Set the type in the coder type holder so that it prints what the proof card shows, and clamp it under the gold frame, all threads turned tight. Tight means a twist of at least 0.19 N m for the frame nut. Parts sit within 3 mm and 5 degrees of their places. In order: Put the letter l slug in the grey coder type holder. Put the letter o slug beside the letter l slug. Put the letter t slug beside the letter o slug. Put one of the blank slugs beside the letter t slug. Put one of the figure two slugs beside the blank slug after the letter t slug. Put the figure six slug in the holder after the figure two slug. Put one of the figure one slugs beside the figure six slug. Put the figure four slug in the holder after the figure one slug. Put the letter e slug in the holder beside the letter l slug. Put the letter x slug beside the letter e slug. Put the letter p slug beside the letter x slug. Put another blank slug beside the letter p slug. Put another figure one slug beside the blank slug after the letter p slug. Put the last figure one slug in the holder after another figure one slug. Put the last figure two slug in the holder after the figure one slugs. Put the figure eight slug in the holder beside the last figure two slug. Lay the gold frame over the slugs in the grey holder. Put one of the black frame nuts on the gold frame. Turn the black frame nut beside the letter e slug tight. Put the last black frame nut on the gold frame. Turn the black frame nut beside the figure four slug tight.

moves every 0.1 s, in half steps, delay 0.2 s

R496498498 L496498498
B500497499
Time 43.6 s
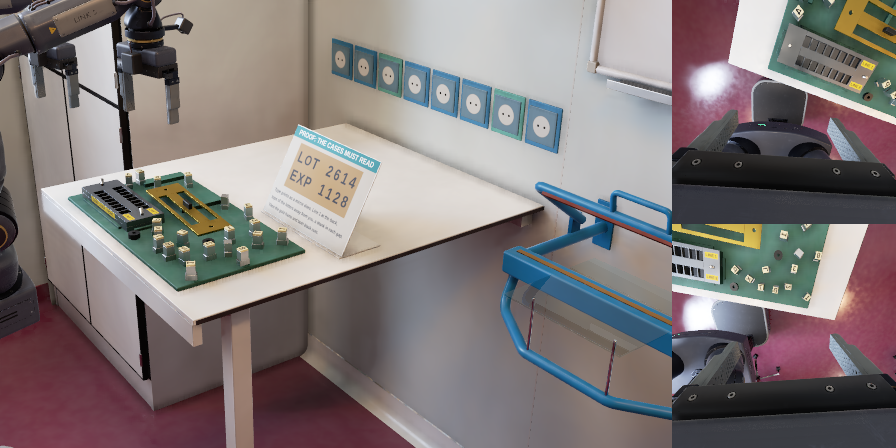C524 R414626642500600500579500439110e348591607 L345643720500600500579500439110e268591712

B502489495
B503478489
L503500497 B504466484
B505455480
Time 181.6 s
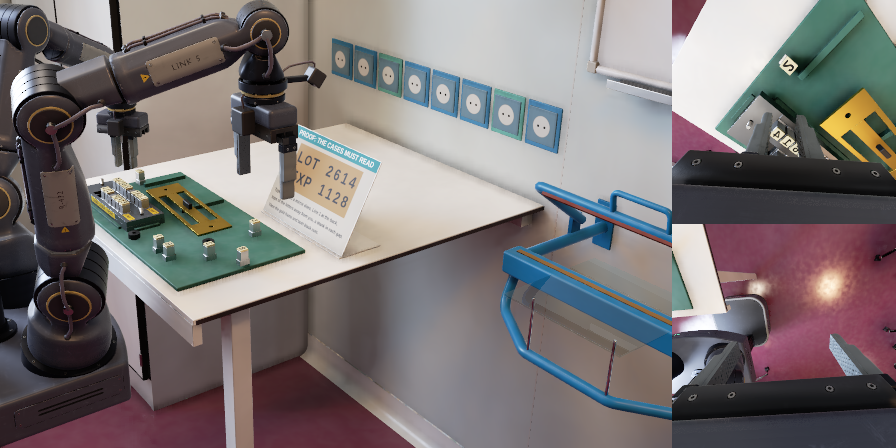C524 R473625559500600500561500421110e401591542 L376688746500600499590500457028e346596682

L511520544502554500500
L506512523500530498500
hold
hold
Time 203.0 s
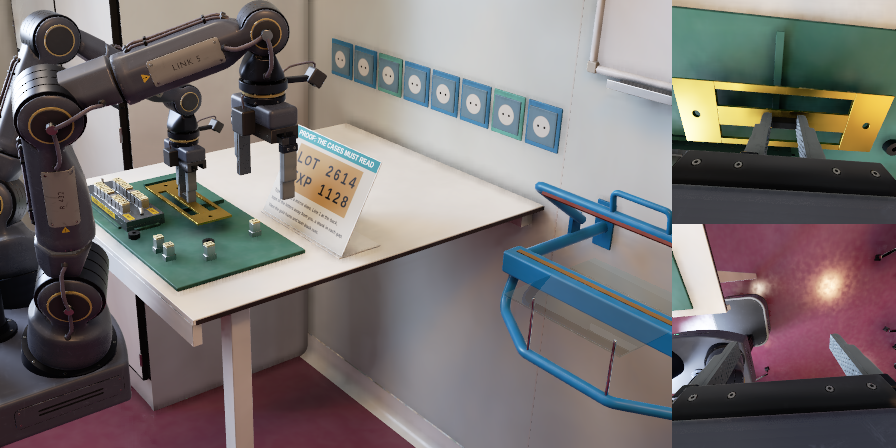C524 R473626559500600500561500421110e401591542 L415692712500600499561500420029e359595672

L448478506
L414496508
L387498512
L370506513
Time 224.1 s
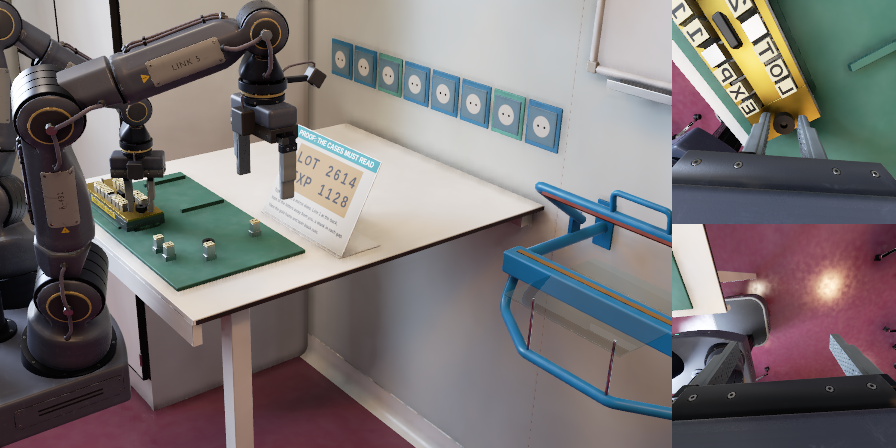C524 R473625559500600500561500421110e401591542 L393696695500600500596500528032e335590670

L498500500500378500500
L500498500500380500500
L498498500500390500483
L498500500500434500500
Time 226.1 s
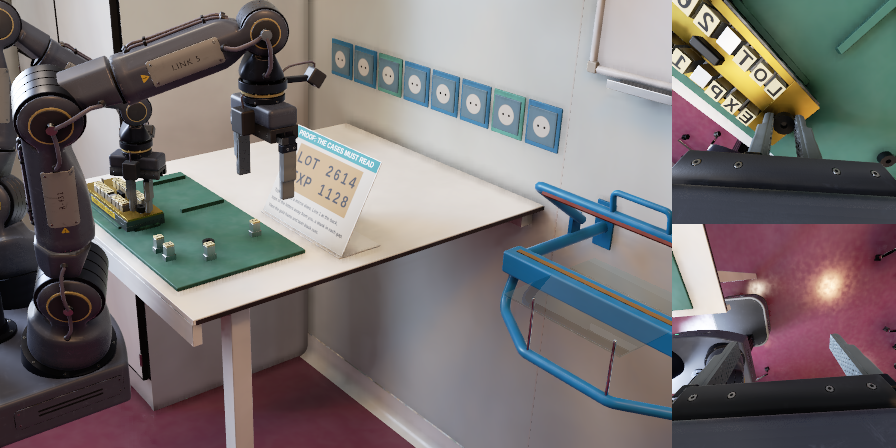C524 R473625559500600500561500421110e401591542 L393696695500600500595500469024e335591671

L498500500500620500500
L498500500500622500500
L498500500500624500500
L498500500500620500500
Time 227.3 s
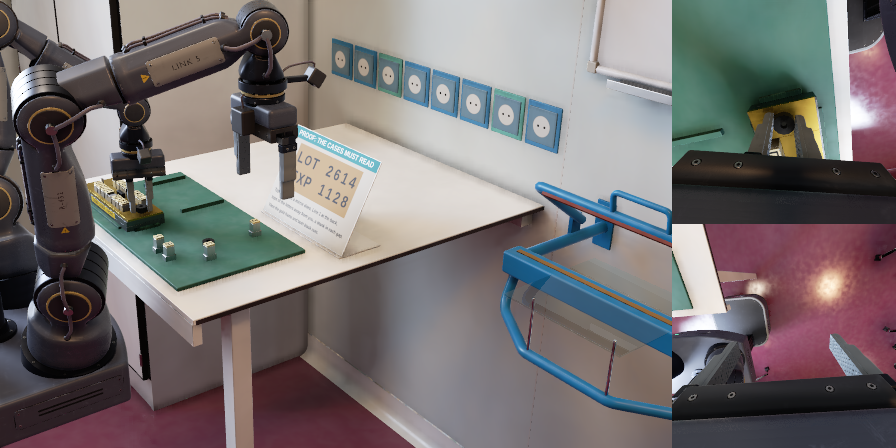C524 R473625559500600500561500421110e401591542 L393696695500600500402500478024e332592676

L498500500500610500500
L498500500500566500500
L498500500500524500500
hold
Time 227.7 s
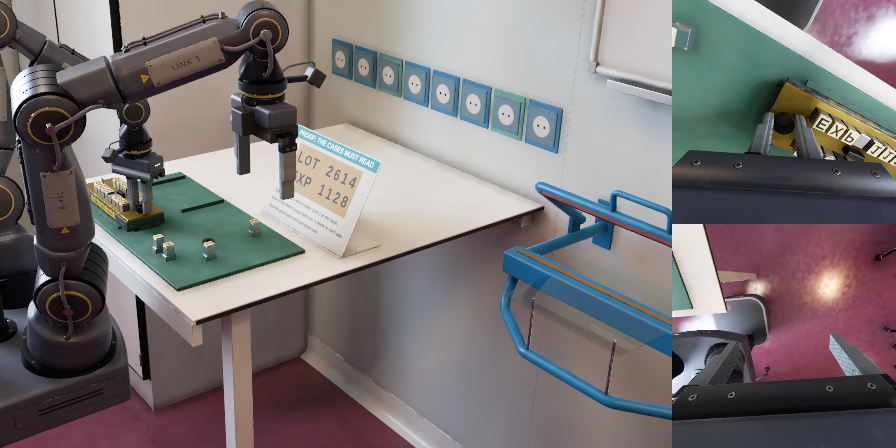C524 R473625559500600500561500421110e401591542 L393696695500600500417500556024e331593677

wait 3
L496500499
hold
hold
L496500499500500500510
L496500499500500500508
hold
hold
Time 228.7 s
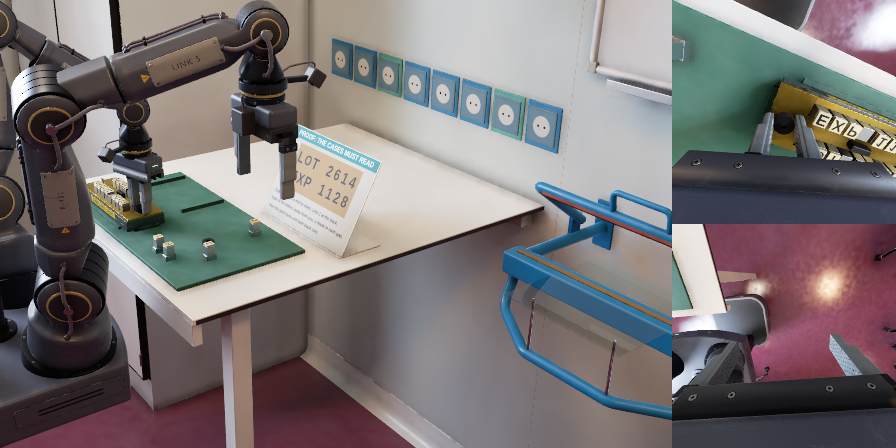C524 R473626559500600500561500421110e401591542 L393696695500600500419500559024e331593677

L498500500500490500500
L498500498500448500500
L500498498500404500500
L498498500500382500500
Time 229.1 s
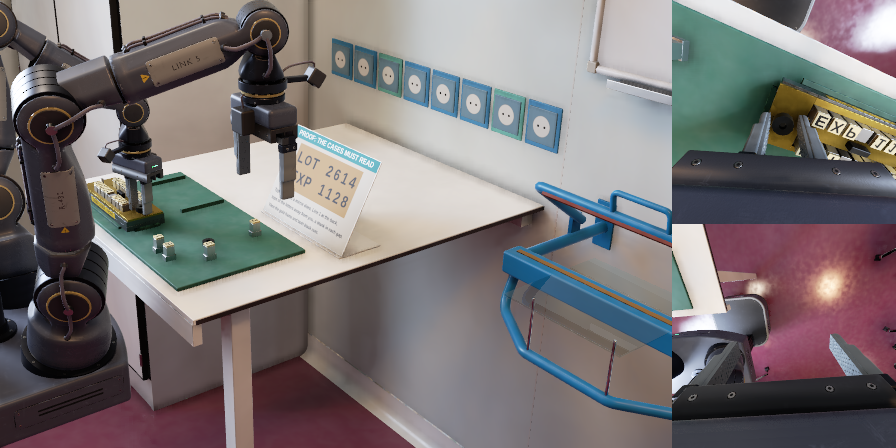C524 R473625559500600500561500421110e401591542 L392696695500600500416500554032e331593677

L498498500500380500500
L498500500500380500500
L498500500500378500500
L498500500500380500500
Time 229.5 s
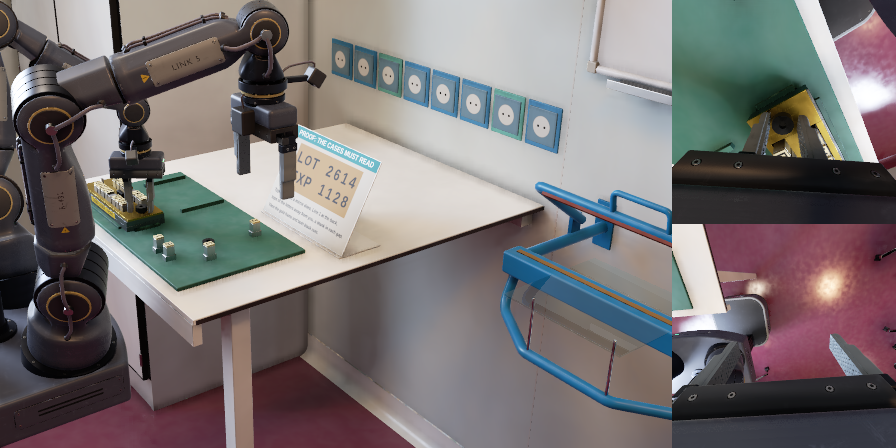C524 R473625559500600500561500421110e401591542 L393696695500600500404500474032e331592676

L498498498500378500500
L498498498500378500500
L498498500500380500500e508496487
L498500500500378500500
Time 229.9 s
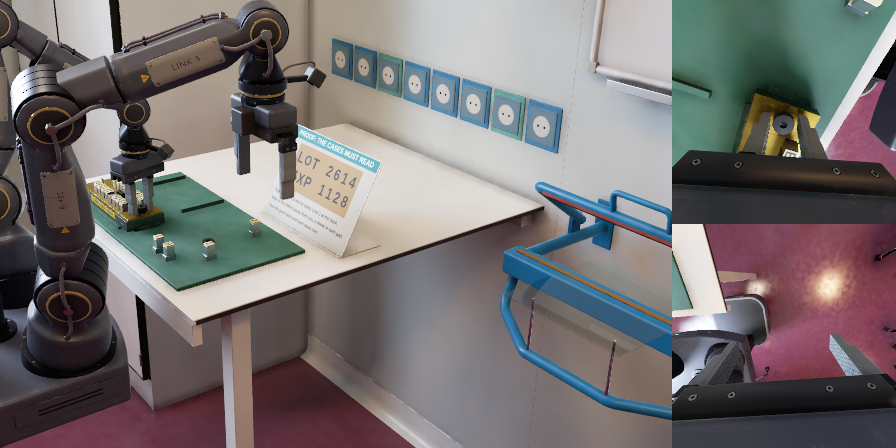C524 R473625559500600500561500421110e401591542 L393696695500600500458500409032e332592675

L498500500500380500500
L498500500500380500500
L498498500500378500500
L498498498500378500500
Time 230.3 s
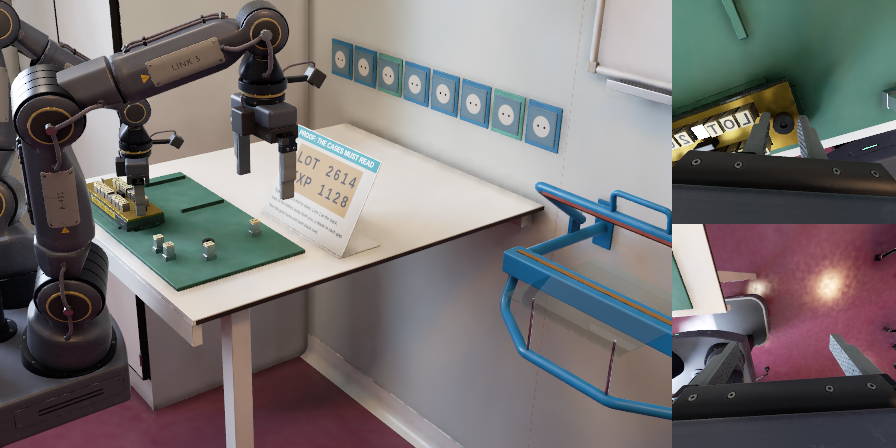C524 R473625559500600500561500421110e401591542 L393696695500600500542500409032e334591673

L498498500500378500500
L498500500500378500500
L498500500500378500500
L498500500500380500500
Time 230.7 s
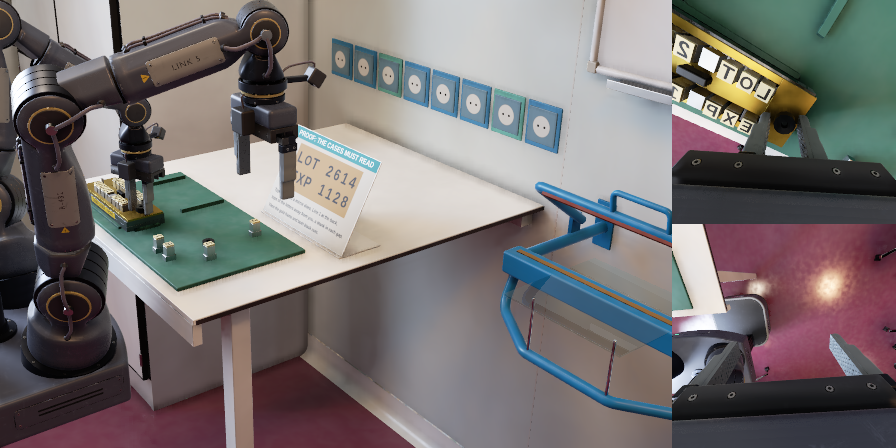C524 R473625559500600500561500421110e401591542 L393696695500600500593500464032e335591671

L498498500500378498500
L498498500500380498500e511496480
L498498498500380500500
L498498500500380500500
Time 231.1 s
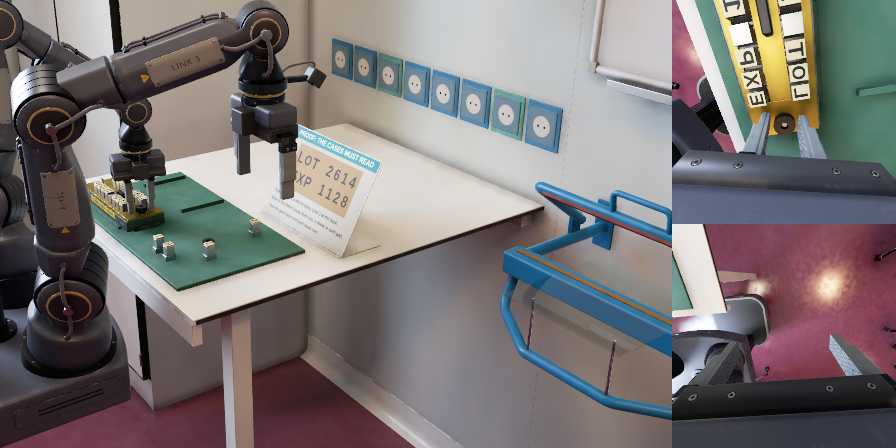C524 R473625559500600500561500421110e401591542 L393696695500600500587500549032e336590669

L498500500500388500482
L498500500500430500500
hold
hold
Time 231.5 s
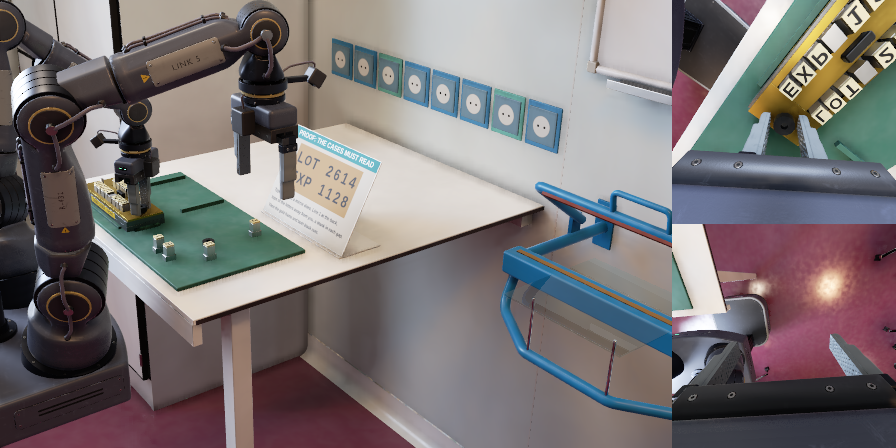C524 R473625559500600500561500421110e401591542 L393696695500600500521500598032e339589665

L496500499500500500500
hold
L496500499500510500500
L496500499500554500500
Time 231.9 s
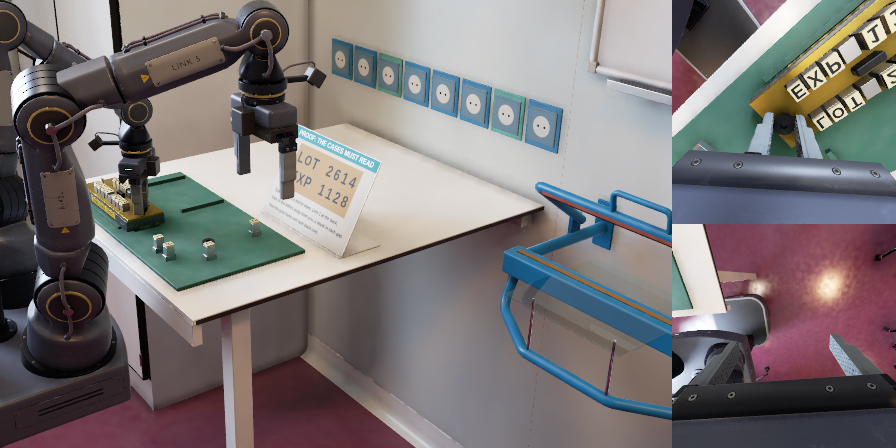C524 R473625559500600500561500421110e401591542 L393696695500600500511500599025e339589664

L496500499500596500500
L496500499500620500500
L496500497500620500500
L496500497500622500500
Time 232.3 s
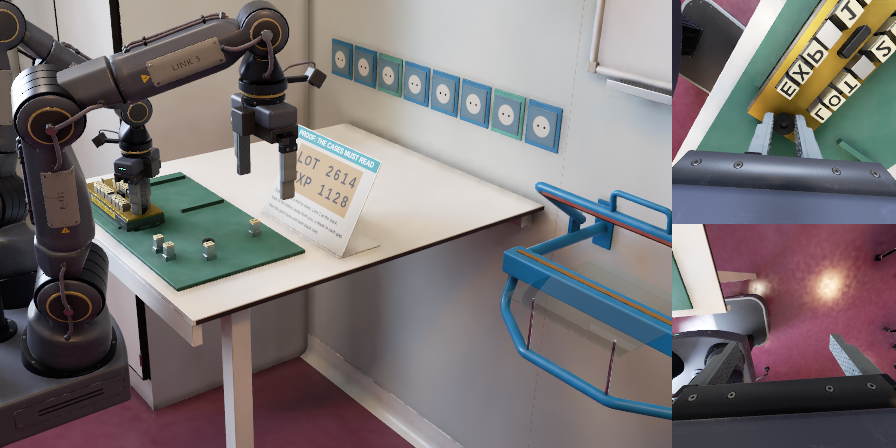C524 R473626559500600500561500421110e401591542 L393696695500600500554500584025e337590667

L496500497500624500500
L496500497500620500500
L496500497500622500500
L496500497500622500500
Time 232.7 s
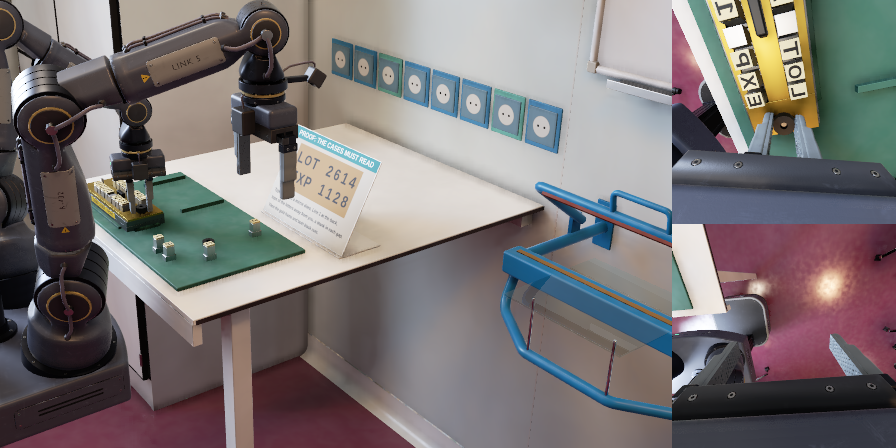C524 R473626559500600500561500421110e401591542 L393696695500600500597500524025e336590670

L496500497500624500500
L496500497500620500500
L496500497500622500500
L496500499500624500500
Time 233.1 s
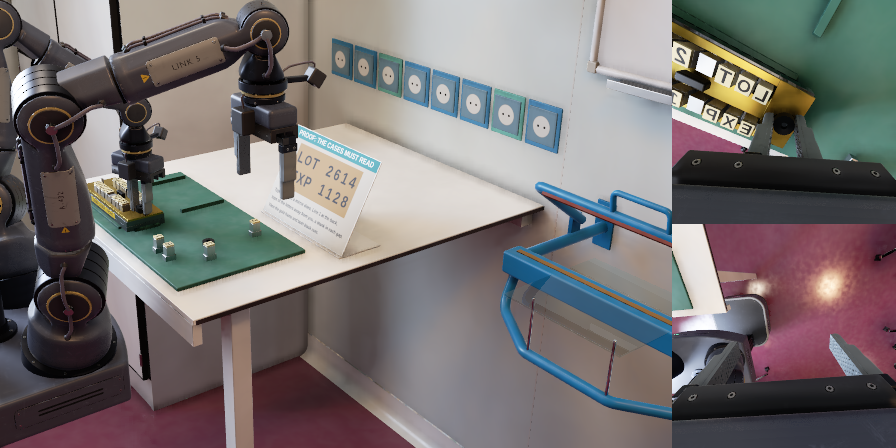C524 R473625559500600500561500421110e401591542 L393696695500600500581500441025e334591672

L496500499500622500500
L496500499500622500500
L496500499500622500500
L496500499500620500500
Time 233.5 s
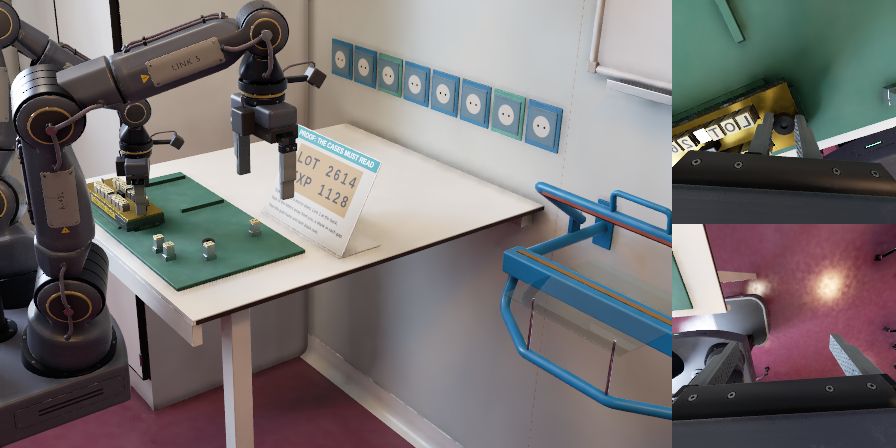C524 R473626559500600500561500421110e401591542 L393696695500600500495500400025e333592675

L496500499500622500500
L496500499500622500500
L496500499500622500500
L496500499500622500500
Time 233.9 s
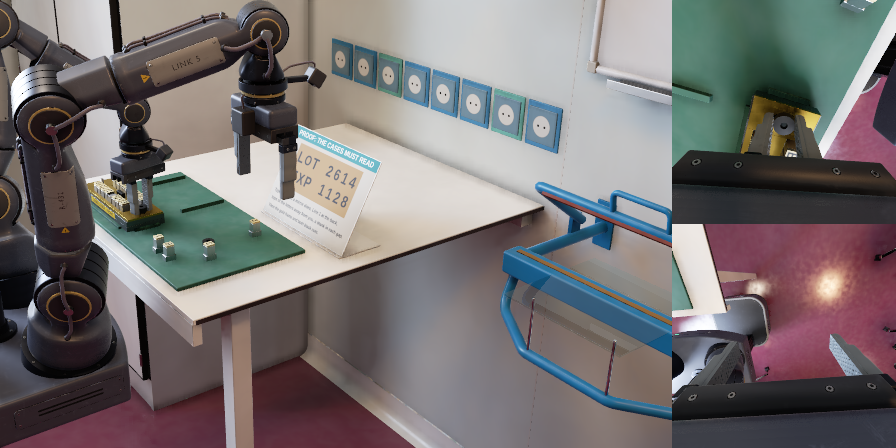C524 R473626559500600500561500421110e401591542 L393697695500600500421500439025e332592676

L496500499500622500500
L496500499500622500500
L496500499500610500500
L496500499500568500500
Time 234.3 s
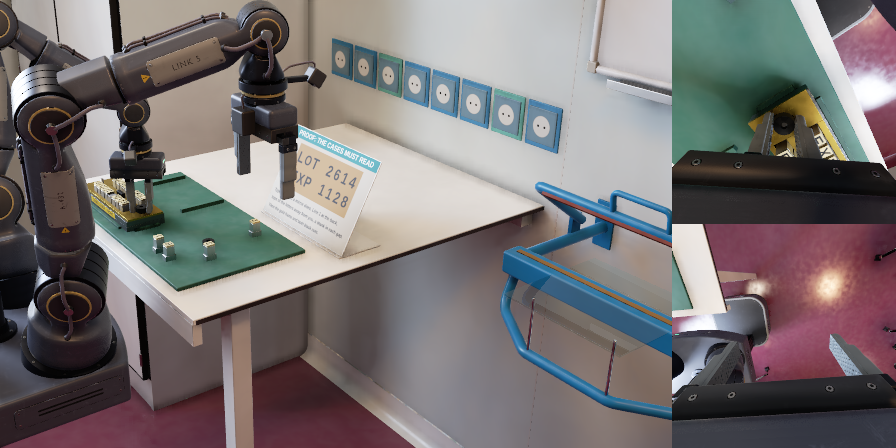C524 R473626559500600500561500421110e401591542 L393697695500600500403500522025e331593678

hold
L496500499500504500500
hold
hold
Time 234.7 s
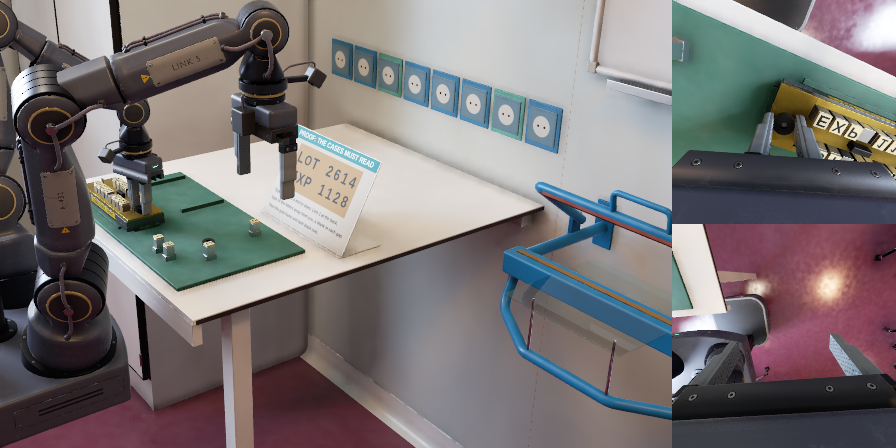C524 R473626559500600500561500421110e401591542 L393697695500600500419500559025e330593678

L496500499500500500510
L496500499500500500507
hold
hold
L498498500502488500500
